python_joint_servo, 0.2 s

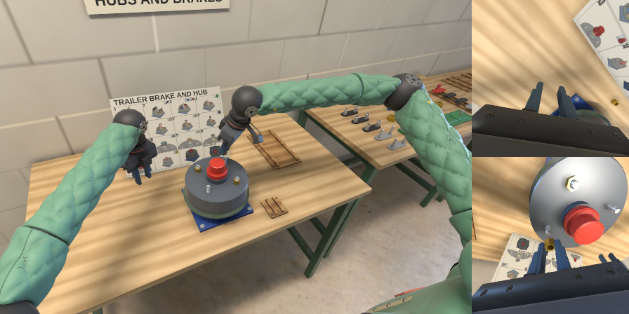R joints 110 15 -94 98 -84 75 -135, 729 194 196, 23 20 -95, -64 77 0, 18. L joints 99 65 -90 100 95 -98 -113, 762 466 121, 0 0 -100, 53 -85 0, 29. Torso joints 493. Base. Camera 98 456 757, 68 -33 -66, -39 -92 6
right.servo_j([1.922, 0.253, -1.642, 1.716, -1.458, 1.312, -2.364])
right.gripper.move(0.018)
left.servo_j([1.734, 1.140, -1.562, 1.750, 1.661, -1.706, -1.965])
left.gripper.move(0.029)
torso.move(0.493)
base.move(0.000, 0.000, 0.000)

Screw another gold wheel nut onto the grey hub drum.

right.servo_j([1.909, 0.253, -1.649, 1.721, -1.470, 1.303, -2.366])
right.gripper.move(0.000)
